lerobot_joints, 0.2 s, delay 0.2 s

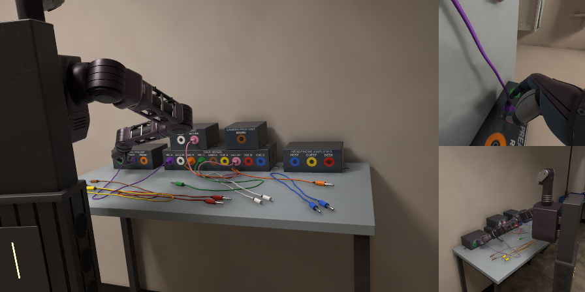R joints 62 28 -92 96 4 -43 10, 576 8 43, 75 -20 -63, 25 97 0, 17, tips 12 19 104, 12 60 105, 5 37 62, -8 33 54, -18 32 50. Torso joints 642. Base. Camera -844 -547 363, 97 12 -19, 10 -99 -8
{"j1.pos": 61.5, "j2.pos": 28.1, "j3.pos": -92.3, "j4.pos": 95.9, "j5.pos": 4.3, "j6.pos": -42.7, "j7.pos": 10.4, "grip.pos": 21, "thumb_x.pos": 12.0, "thumb_y.pos": 19.1, "thumb_z.pos": 104.4, "index_x.pos": 12.4, "index_y.pos": 60.0, "index_z.pos": 105.2, "middle_x.pos": 4.9, "middle_y.pos": 36.6, "middle_z.pos": 61.7, "ring_x.pos": -8.1, "ring_y.pos": 32.8, "ring_z.pos": 54.2, "little_x.pos": -18.0, "little_y.pos": 32.3, "little_z.pos": 49.6, "t1.pos": 641.9, "forward.pos": 0.0, "left.pos": 0.0, "turn_left.pos": 0.0}

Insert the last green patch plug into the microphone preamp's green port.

{"j1.pos": 61.2, "j2.pos": 28.1, "j3.pos": -92.2, "j4.pos": 96.6, "j5.pos": 3.9, "j6.pos": -43.4, "j7.pos": 10.5, "grip.pos": 17, "thumb_x.pos": 12.5, "thumb_y.pos": 21.3, "thumb_z.pos": 104.3, "index_x.pos": 12.5, "index_y.pos": 57.7, "index_z.pos": 105.1, "middle_x.pos": 5.2, "middle_y.pos": 36.4, "middle_z.pos": 61.7, "ring_x.pos": -8.1, "ring_y.pos": 33.3, "ring_z.pos": 54.8, "little_x.pos": -17.9, "little_y.pos": 33.1, "little_z.pos": 49.0, "t1.pos": 642.0, "forward.pos": -0.5, "left.pos": 0.2, "turn_left.pos": 0.0}
